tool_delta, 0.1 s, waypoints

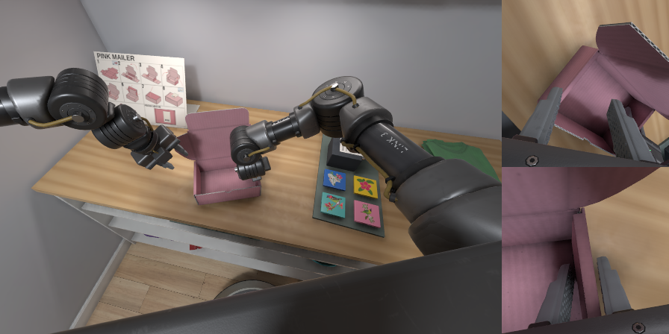R 17 619 458, 8 83 55, 95 -23 21, 26. L -227 465 384, 22 91 34, 72 -39 58, 49. Head -10 53. Camera 648, 0 80 61, 100 0 0

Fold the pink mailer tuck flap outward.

R493497517498506504500 L528515444484463436499 E502500
